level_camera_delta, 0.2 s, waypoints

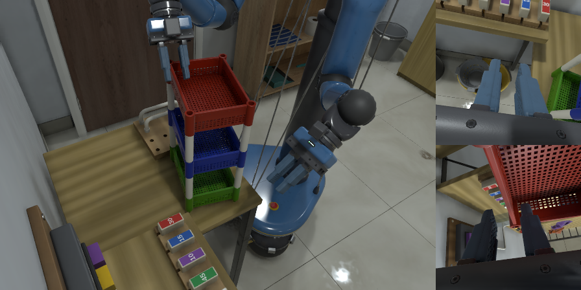R -65 443 644, 20 76 -62, 95 0 31, 31. L 166 568 446, -65 64 -40, -53 0 85, 21. Base. Camera 1582, 5 72 70, 100 -6 0

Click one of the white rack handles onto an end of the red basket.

R483490512501504496500 L500500500 B500500500
